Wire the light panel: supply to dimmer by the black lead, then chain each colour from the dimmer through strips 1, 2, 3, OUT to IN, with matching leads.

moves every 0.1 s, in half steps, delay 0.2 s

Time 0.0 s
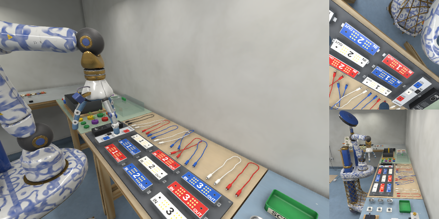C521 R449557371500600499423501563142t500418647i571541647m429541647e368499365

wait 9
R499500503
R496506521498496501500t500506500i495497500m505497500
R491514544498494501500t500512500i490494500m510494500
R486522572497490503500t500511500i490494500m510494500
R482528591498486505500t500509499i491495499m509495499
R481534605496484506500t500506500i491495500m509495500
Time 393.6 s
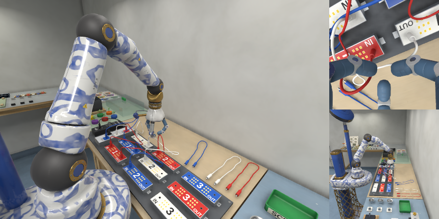C521 R492596424500600500523500597021t500481632i516509632m484509633e457489366

R535472530
R525480522
R511490510
R504496505
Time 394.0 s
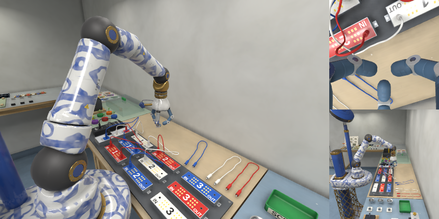C521 R499588431500600500523500597021t500481632i516509632m484509633e459491369

hold
hold
hold
B500495500
B500485500
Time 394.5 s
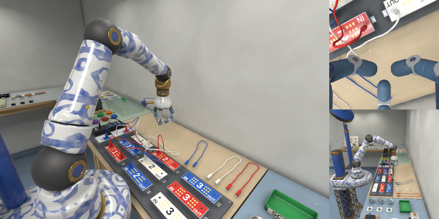C521 R500587432500600500523500597021t500481632i516509632m484509633e460492369

B500473500
B499463500
B499455500
B499449500
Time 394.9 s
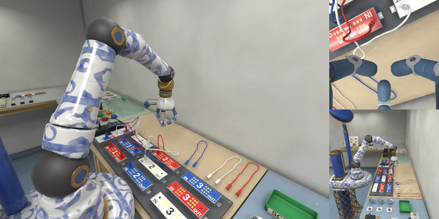C521 R507587424500600500523500597021t500481632i516509632m484509633e466492362

B500444500
B500442499
B499442499
B499443500
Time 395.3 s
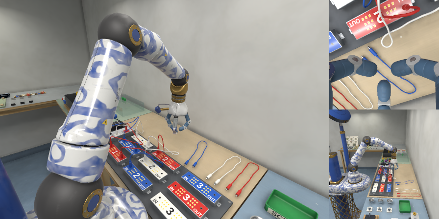C521 R522587407500600500523500597021t500481632i516509632m484509633e481492345

B499447500
B500454500
B500462500
B500471500
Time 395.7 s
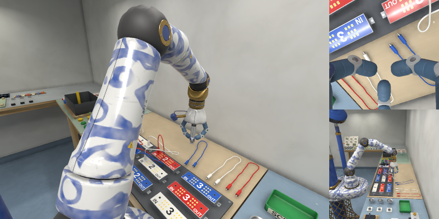C521 R536587391500600500524500597021t500481632i516509632m484509633e495492328

R500500500 B499482499
hold
hold
hold
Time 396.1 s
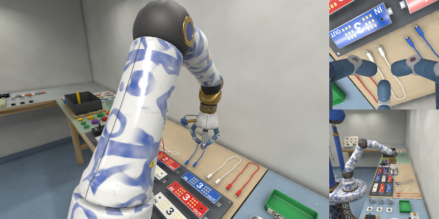C521 R542587384500600500524500597021t500481632i516509632m484509633e501492322

hold
hold
hold
R500502500500498500500
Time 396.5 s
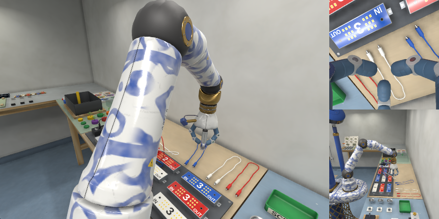C521 R542587384500600500524500597021t500481632i516509632m484509633e501492322

R506508499497484503500
R512518501493466510500
R519530503492446517500
R522538501492432521500
R527544501492420526500
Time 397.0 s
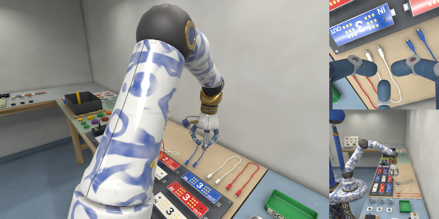C521 R543589385496600496508504600021t500481632i516509632m484509633e506495326

R527548501493416529500
R528548503498416534500
R527548501501416537500
R529550500505418540500
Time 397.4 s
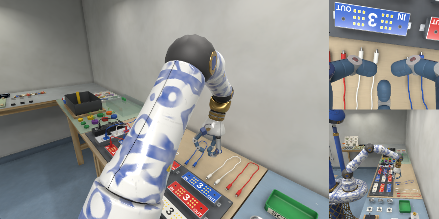C521 R548599384482597483451506587021t500481632i516509632m484509633e520509333

R529554500507422541500
R522568501507440534500
R513580501506458524500
R504570500503478512500
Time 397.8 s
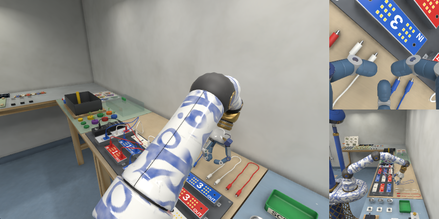C521 R553609384468590471413484547021t500481632i516509632m484509633e532529339

R500550500
R500526500502500499500
hold
hold
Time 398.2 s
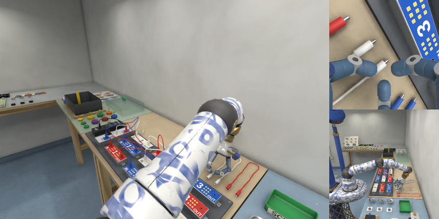C521 R554623384465588468409476534021t500481632i516509632m484509633e535538341

hold
hold
R498506505
R495514509
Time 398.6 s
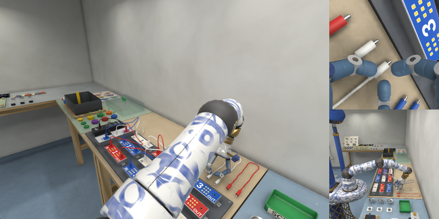C521 R555623384465588469409476534021t500481632i516509632m484509633e535537341

R495518509
R494516507
R493510508
R488506512500502500500
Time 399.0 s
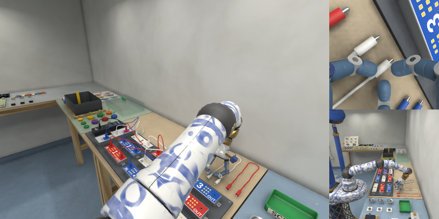C521 R554626386465588468409476534021t500481632i516509632m484509633e534540342

R485502516500506500500
R485500516500510500500
R491496509
R498492501
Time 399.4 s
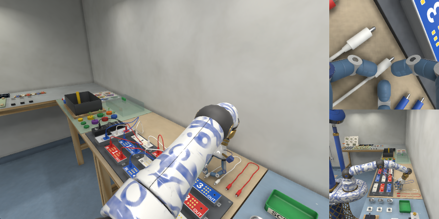C521 R551627389464588470410477538021t500481632i516509632m484509633e533542344

R503490497
R503492497
hold
hold
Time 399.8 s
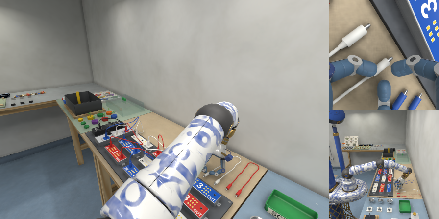C521 R551625389464588470411477539021t500481632i516509632m484509633e534540343

R500498500
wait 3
R502502499500502500500
R505504496500504500500
R505508496500504500500
R503510497
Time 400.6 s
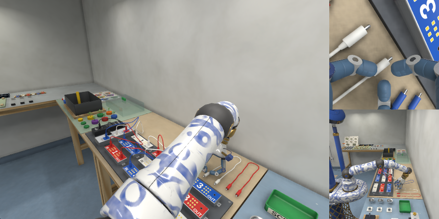C521 R551625389463588471411476540021t500481632i516509632m484509633e534540343

R502510499
R502510499
R502510499
R500510500
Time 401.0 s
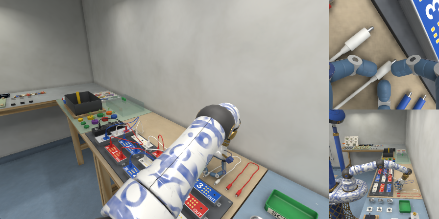C521 R552628388463588471412476541021t500481632i516509632m484509633e534542343

R499510498
R500500500
Rt500499501
hold
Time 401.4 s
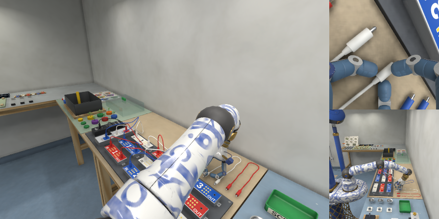C521 R552629388463588471412477541021t500482632i516509632m484510632e534542343

Rt500499501
hold
Rt500499501
hold
R499506498
R499512498t500499501
R497514499t500499502
Rt500498502
Rt500497503
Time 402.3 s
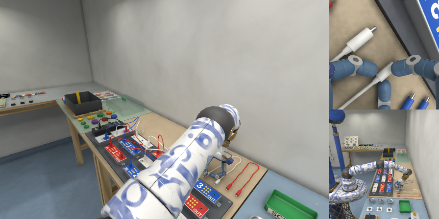C521 R552629388464589471412477541020t500483631i516509632m485510632e534542343

R497512499
Rt500501502i498499500m501498501
Rt500504502i496498501m503497501
R497514499t500504501
Rt500504500m498500500
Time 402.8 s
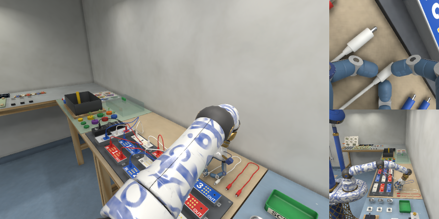C521 R552629388464589471411478541018t500484632i516509632m486509632e534542343

R497516499t500503500i495498500
hold
Rt500499501
R498514501i496498501
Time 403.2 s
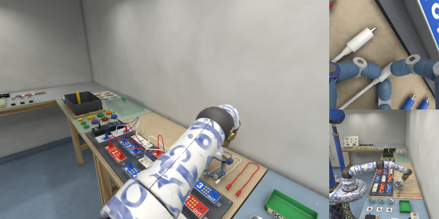C521 R552629388463588471412477541015t500488632i516508632m486509632e535543343

hold
hold
R500516500i497498501
hold
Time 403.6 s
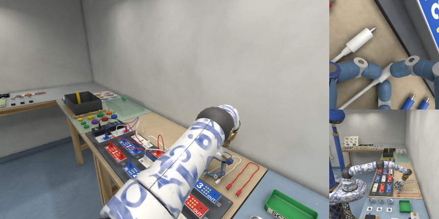C521 R552629388463588471412477541014t500488632i513508631m485509631e535543343

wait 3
Ri502501502
Rt500502499i499499500m502498499
Rt500504497i496497498m505496497
R498514501t500505497i493496497m507494496
hold
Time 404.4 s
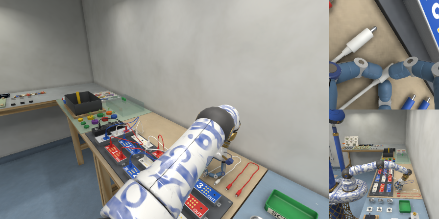C521 R552629388464589471412477541013t500489631i513508630m486510631e535543343

Ri496497500
R497514499t500505497i499499502m506494496
hold
hold
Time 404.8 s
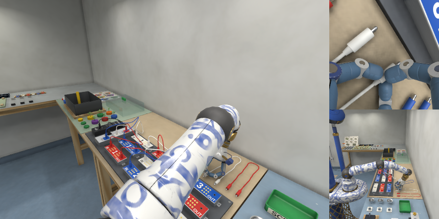C521 R552629388464589471412477541007t500490631i508504626m487509631e535543343

Rt500505497i498499501m507494496
R497512499
R497504499i499499502m505495496
R497492499t500504498i501500503m505495497
R497480499
R498470501t500503498i502501503m503496497
R500470500i502501503m502496498
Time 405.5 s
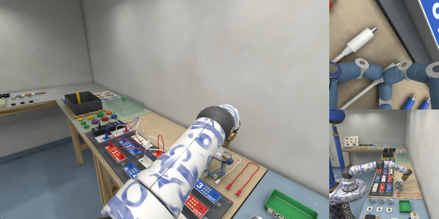C521 R552628388463588471412477541007t500490632i507504627m487509632e534541343

R500472500i502501502
R500482500
Rt500502498m503497498
R500500500i500500499
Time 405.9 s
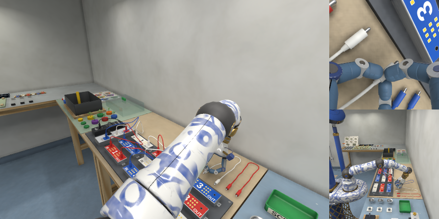C521 R552622388463588471412477541008t500489632i509505629m487509632e534538342

hold
R499496498
R499476494507500492500t500502499i500500501m501499499
R499450487516498486500t500501499i501501501
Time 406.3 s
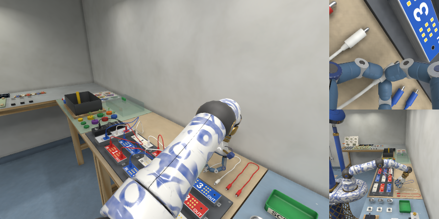C521 R552622388463588471412476541008t500489632i509505628m487509632e534538342

R496416477526494480500i502501502
R497396473532492473500t500502499m502498499
R499380468538492468500t500503498i500500501
R497372464539490465500t500502499
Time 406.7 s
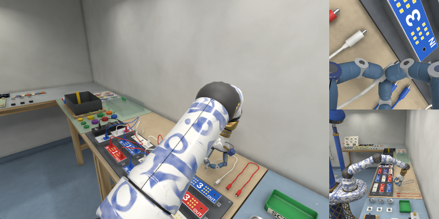C521 R552610385474595482408481535010t500489632i510506629m487509632e528513331

R496372462537490466500
R495374465536490464500
R497376464536490464500t500504498i498499499m503498498
R498376461536490462500
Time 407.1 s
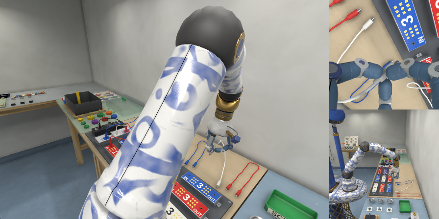C521 R552584379499600509403496526010t500489632i510506630m487509632e511487307

R497376460536492462500
R498376461533492461500
R498376466530494465500
R498376472524494471500
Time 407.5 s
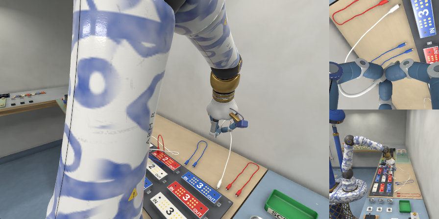C521 R552558372524591535404517521008t500490633i509505629m487510632e487478286

R500384485514496483500m504497498
R502396499i500499501
R504418509i500499500m505497497
R507434515500500500500t500504497i499499500m505496497
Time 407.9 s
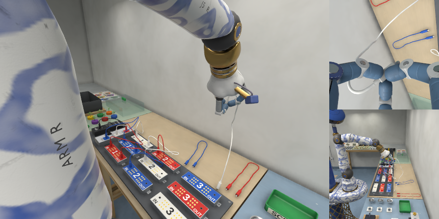C521 R552533367537579549407531521008t500490633i508505629m487510632e475478276

R511452524m505496496
R514464535
R519478546
R520490550
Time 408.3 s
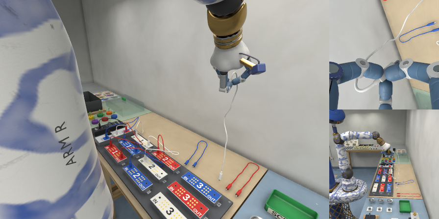C521 R553520371537579549407531521008t500490633i509505629m487510632e479478279

R521496552
R522500554
R522504554t500503498i500500501m503497498
R519510553t500503497
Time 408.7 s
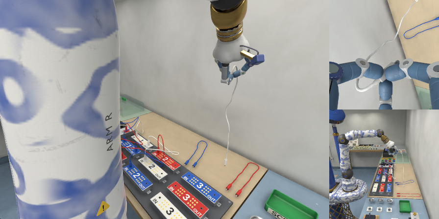C521 R558518381537579548407531521008t500490633i509505629m487510632e488478287

R517522543
R514536535
R506550524502504499500
R499562513502508499500
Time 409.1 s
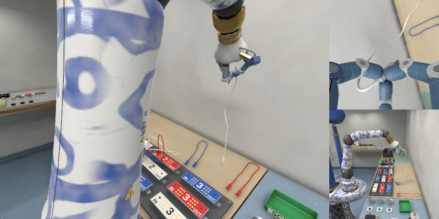C521 R562522392537579548407531521008t500490632i509505629m487510632e495480294

R488580503501518497500
R476598495500526496500
R456608489500536496500t500504497m504497497
R439610486500544496500i499499500m505496497
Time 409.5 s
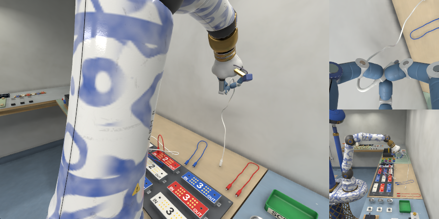C521 R561536394542578545410532529008t500490632i509505630m487510632e495480295

R432610485502546495500t500505497i498499499m505496496
R432610485503546492500
R429608484503544492500
R422600483505540491500
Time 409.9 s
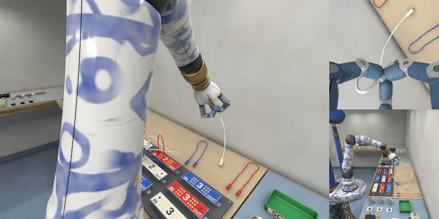C521 R549559391557576532423534554008t500490633i509505629m488510632e492481300

R410588479503530492500
R399576475502520495500
R394568473502514499500
R395564473500510500500m505495496
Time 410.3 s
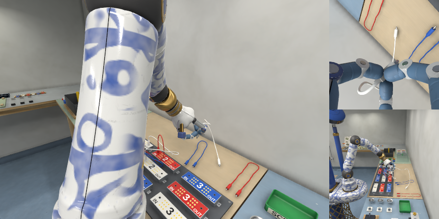C521 R532579387567571519441537572007t500490633i508504629m488510632e489485312

R396570474500510500500i500500501
R406578477500508500500
R434586484500506500500
R462590489
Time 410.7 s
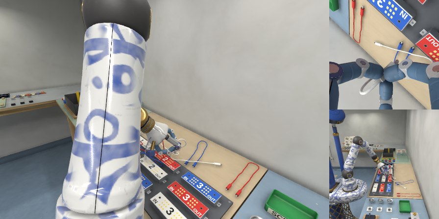C521 R510593382569570515447536576007t500490633i508504629m488510632e483490323

R484576494m504495496
R495556498t500505496m505494496
R499528498
Rt500503497i502501502m503495497
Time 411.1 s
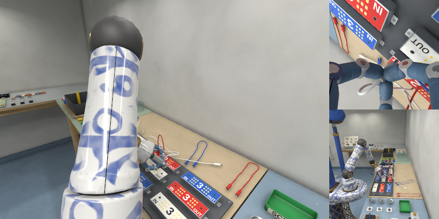C521 R503610380570570514448536577007t500490633i508504629m488510632e479498334

hold
hold
Ri500501501
hold
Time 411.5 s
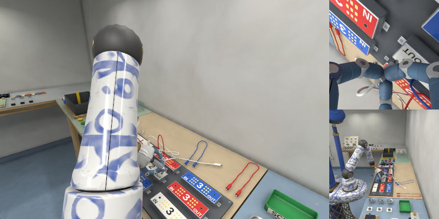C521 R502612380570570514448536577008t500490633i509505630m488510632e479499335

R500502500
R500506500
R500508500
R500506500
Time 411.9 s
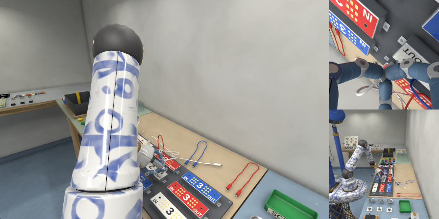C521 R502613380570570514448536577009t500490633i509506630m487509632e479499335

Rm503497498
hold
hold
R502492499i500499500
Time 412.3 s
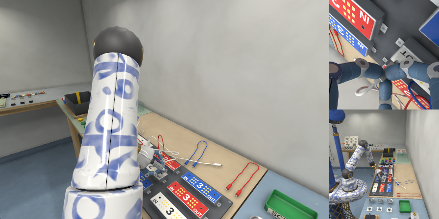C521 R502614380570570514448536577009t500490633i509506630m487510632e479499336

R502482499
R500480500
R500484500
hold
